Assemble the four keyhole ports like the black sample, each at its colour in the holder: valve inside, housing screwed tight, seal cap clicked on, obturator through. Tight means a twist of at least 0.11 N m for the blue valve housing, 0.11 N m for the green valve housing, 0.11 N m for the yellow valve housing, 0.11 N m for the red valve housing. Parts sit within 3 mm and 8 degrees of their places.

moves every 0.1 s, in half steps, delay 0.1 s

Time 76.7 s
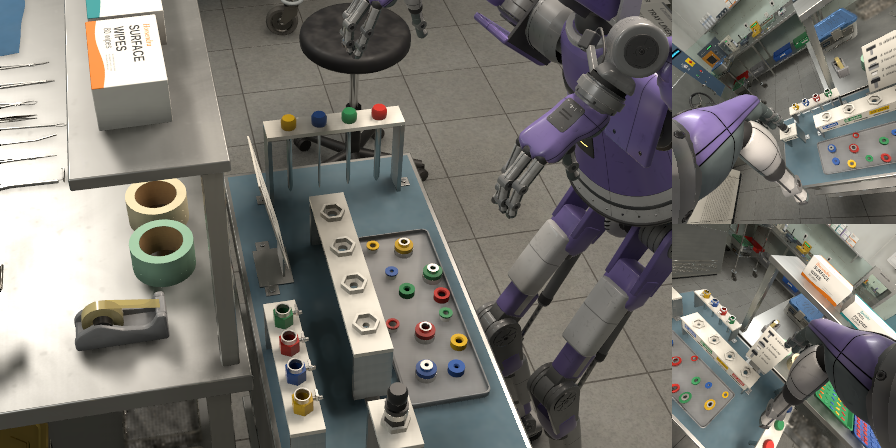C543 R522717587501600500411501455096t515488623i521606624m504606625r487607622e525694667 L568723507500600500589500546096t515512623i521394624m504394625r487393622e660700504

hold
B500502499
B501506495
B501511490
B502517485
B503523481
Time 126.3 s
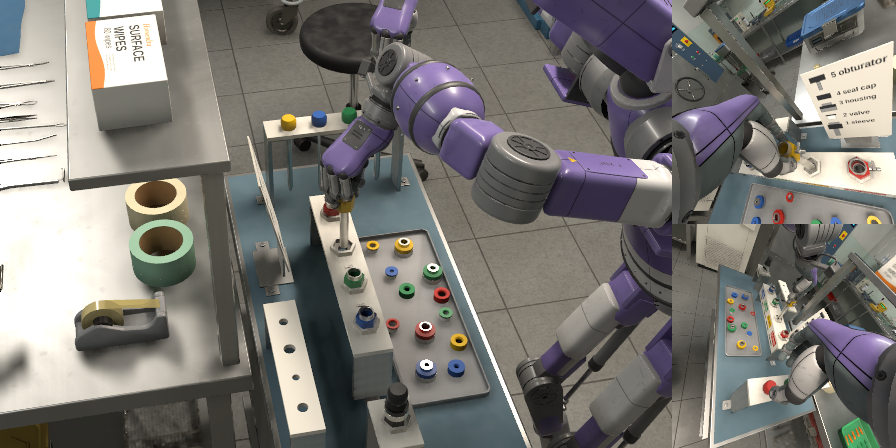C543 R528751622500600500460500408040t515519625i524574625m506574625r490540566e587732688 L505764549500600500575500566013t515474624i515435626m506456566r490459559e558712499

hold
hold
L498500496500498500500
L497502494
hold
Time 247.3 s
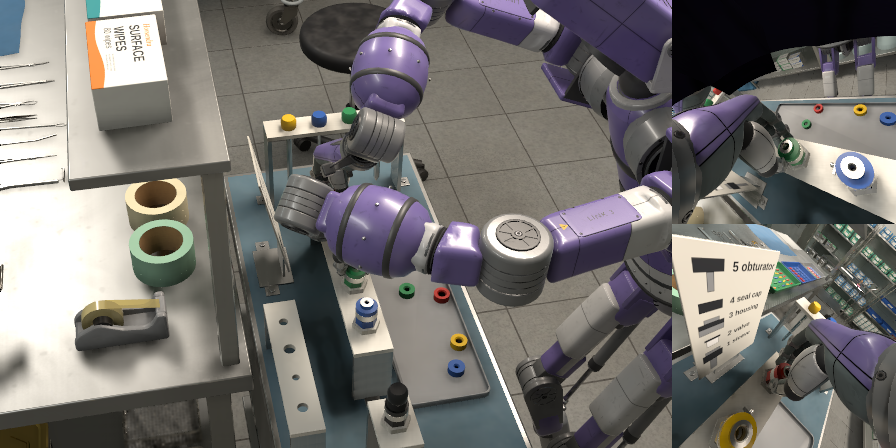C543 R500783570500600499452500588022t520528624i524564625m507567625r490543556e538710614 L509782529500600500443500418016t504468622i525436626m507439624r490457556e559736485

Rt500499500i500501500m500501500 L501502496498496500500t499501500i500499500m500499500
Rt500499500i500501500m500501500 L502504498500494500500t499502500m500498500
Rt499498499i500502499m500502499 L502502498500482500500t501502500i500498500m500497500
Rt499498500i500502500m500503500 L501502496500464500500t501503500i500498500m500497500
Rt497493500i499507500m500506500r500499504 L500500498500444500500t506509501i499491499m500490500r500501504
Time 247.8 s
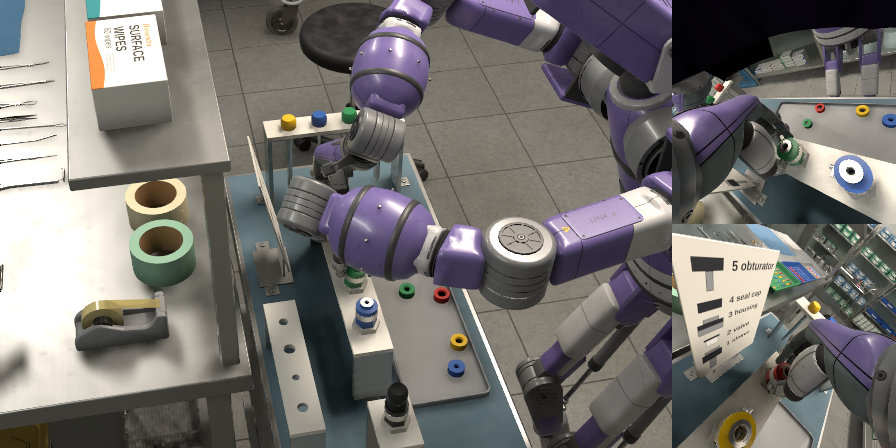C543 R501783570500600500452500588028t520525624i524567625m507570625r490543556e538711614 L509783529500600500451500413022t502471622i525434626m507436625r490457556e561736481

Rt497495500i499508500m500504500r500498506 L500500498500424500500t511511501m500488500r500501505e546494430
Rt497496500i499506500r500498508 L502500500500414500500t511509501i499494499m500491500r500501505
Rt497499500i500502500 L502498500500412500500t507503501m500498501r500501505
Ri500499500m499500500r500500504 L500498500502410502500t503499501r500501505e552474445
Rr500500502 L500500500502412502500i500501500
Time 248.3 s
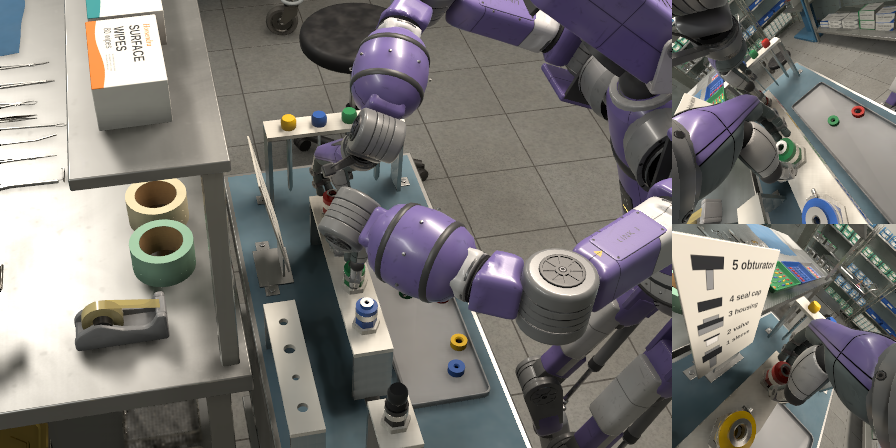C543 R501783570500600500452500588040t516519624i523575625m507574625r490540564e538711614 L509783528501600499521499402042t513482624i524426625m507425625r490459563e574733464

L500500500502414500500t501499500
L500500502500418500500
L500498502500422500500t501500500r500500501e514454496
L500500500502434502500
L500500500502452502500
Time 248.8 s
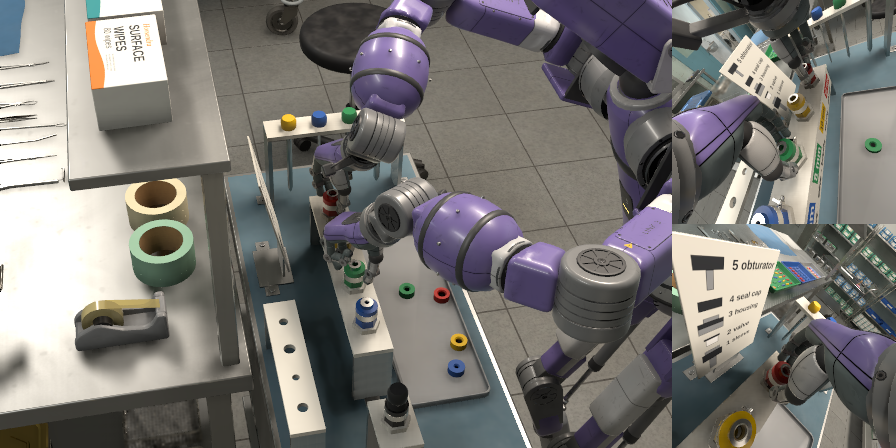C543 R501783570500600500452500588039t515519624i523574625m506574625r490540566e538711614 L509783528500600499582499443039t515480624i524427625m507426626r490460566e579723461

L500498500500474500500
hold
hold
Lt500498500i500501500m500502500
Lt500495500i500504500m500506500
hold
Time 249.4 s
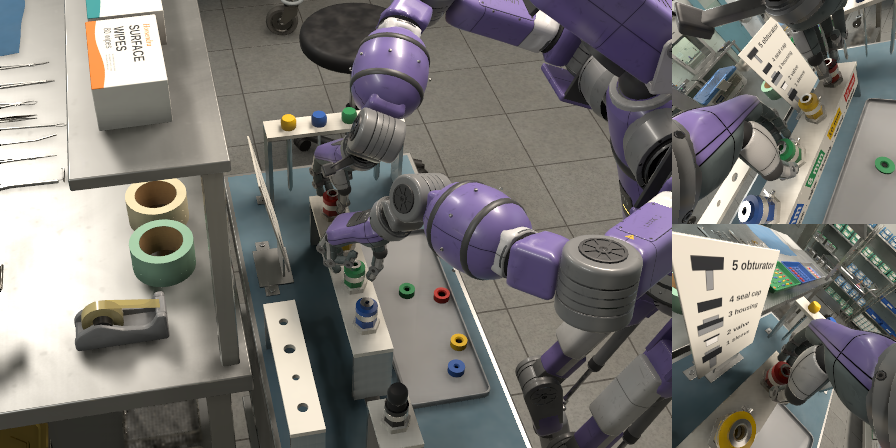C543 R501783570500600500452500588039t515519624i523574625m506574625r490540566e538711614 L509782528500600500590500457038t515479624i524427625m507427626r490459566e579722461

Lt500495500i500504500m500506499
Lt500496500i500504500m500506499
Lt500501500i500504500m500501500
Li500504500
Li500504501
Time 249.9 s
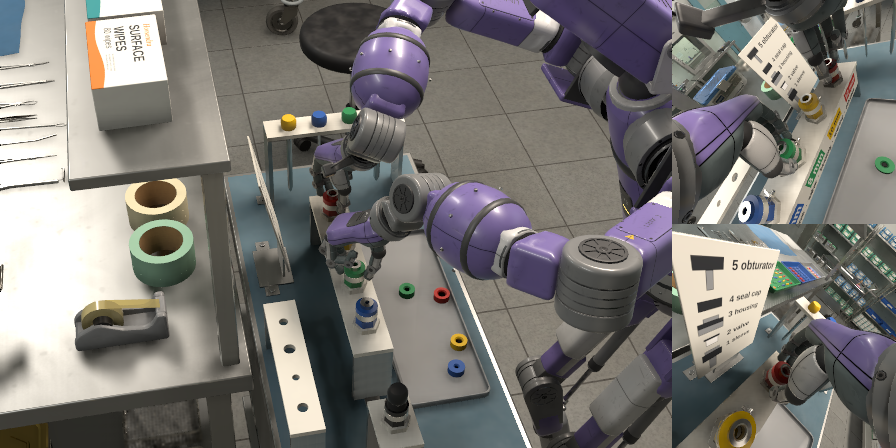C543 R501783570500600500452500588039t515519624i523574625m506574625r490540566e538711614 L509782528500600500590500457029t515477625i524433625m507432626r490459566e579722461

Li500502501
Lt501491498i499503499m499505498r500500499
Lt501483496i498506497m499508497r500500497
Lt501486497i499505498m499507498
Lt501485497i499507498m500508498r500500497
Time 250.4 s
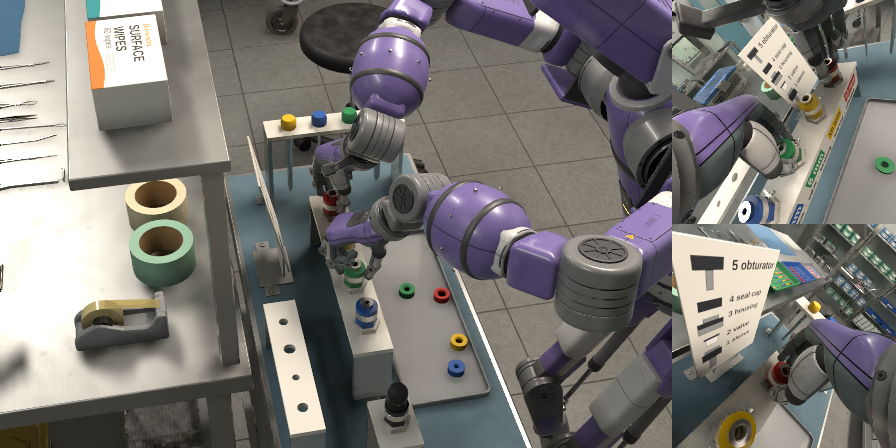C543 R501783570500600500452500588039t515519624i523574625m506574625r490540566e538711614 L509783528500600500590500457026t515475624i524435625m506433625r490459564e579722461

L500500500500514500500t501483496i499508498m500509497r500500497
L500500500500534500500r500500497e503506496
L500500498500542500500t501481495i499509497m500511496r500500497
L500500498500540500500r500500497
L500500500500528500500t499480494i499511497
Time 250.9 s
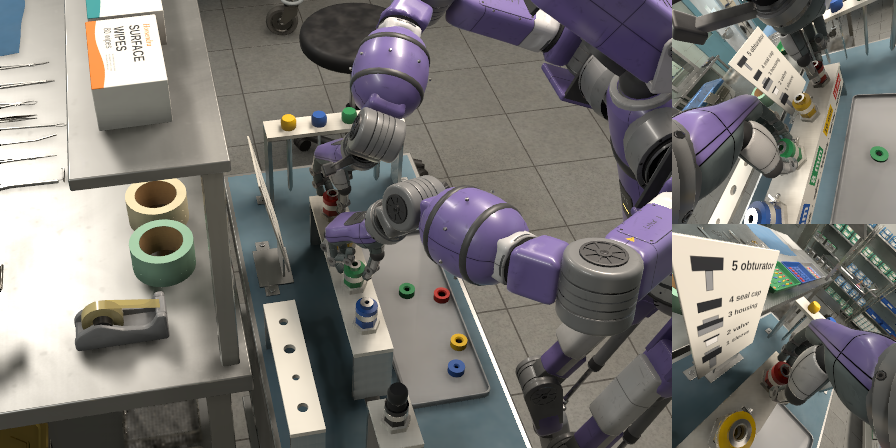C543 R501783570500600500452500588039t515519624i523574625m506574625r490540566e538711614 L509783528500600500578500438025t518474624i524434625m506434625r490459560e579724461

Lt497478493i498512497m500511496r500499497
Lt496475492i498513496m499512495
hold
L500500500500502500500t495476492m500512495r499499499
L500500500500518500500
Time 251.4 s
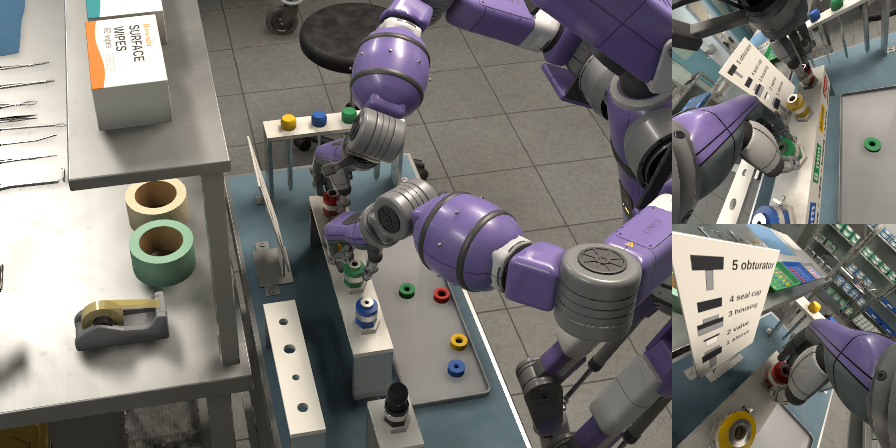C543 R501783570500600500452500588039t515519624i523574625m506574625r490540566e538711614 L509783528500600500573500431023t519473624i525435625m505434625r490458557e579725461

L500500500502538500500
L500500500502534500500t494476491r500499499
hold
Lt490476491
hold
